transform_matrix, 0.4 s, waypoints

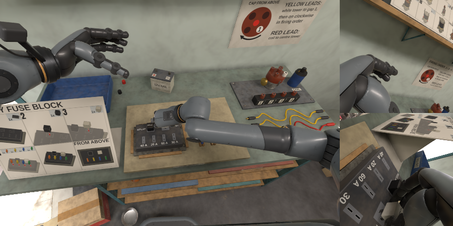R 503 7 95, 46 2 -89, -3 100 0, 21, tips 17 26 123, 25 64 125, 6 64 124, -14 42 57. L 461 93 452, 16 -90 -41, -99 -13 -9, 96, tips 17 13 122, 29 -106 123, 6 -107 125, -18 -107 121. Base. Head -2 53. Camera 123 -3 673, 60 -2 -80, -4 -100 0
right matrix: -0.889 -0.029 0.458 0.503 -0.024 1.000 0.017 0.007 -0.458 0.004 -0.889 0.095; gripper: 0.021; thumb: 0.017 0.026 0.123; index: 0.025 0.064 0.125; middle: 0.006 0.064 0.124; ring: -0.014 0.042 0.057
left matrix: -0.034 -0.987 0.155 0.461 -0.415 -0.127 -0.901 0.093 0.909 -0.095 -0.405 0.452; gripper: 0.096; thumb: 0.017 0.013 0.122; index: 0.029 -0.106 0.123; middle: 0.006 -0.107 0.125; ring: -0.018 -0.107 0.121
base: 0.000 0.000 0.000
head: -0.036 0.926

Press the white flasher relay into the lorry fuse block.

right matrix: -0.891 -0.028 0.454 0.503 -0.024 1.000 0.015 0.007 -0.454 0.002 -0.891 0.087; gripper: 0.007; thumb: 0.023 0.061 0.108; index: 0.023 0.044 0.118; middle: 0.006 0.048 0.117; ring: -0.013 0.042 0.057
left matrix: -0.033 -0.987 0.155 0.462 -0.414 -0.127 -0.901 0.093 0.909 -0.094 -0.405 0.452
